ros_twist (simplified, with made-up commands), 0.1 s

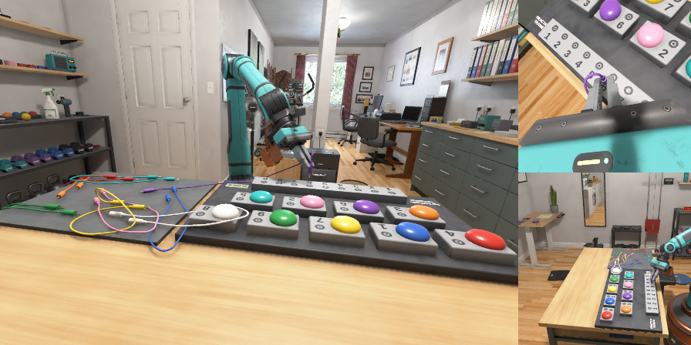R 397 379 101, 28 61 -74, 91 -41 0, 10. Base. Camera 1115 511 289, -89 -35 -29, -38 92 3

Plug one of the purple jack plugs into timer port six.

twist: {linear: {x: 0.027, y: 0.013, z: -0.038}, angular: {x: 0.00, y: 0.00, z: 0.00}}
gripper: {position: 0.000}
cmd_vel: {linear: {x: 0.000, y: 0.000}, angular: {z: 0.00}}
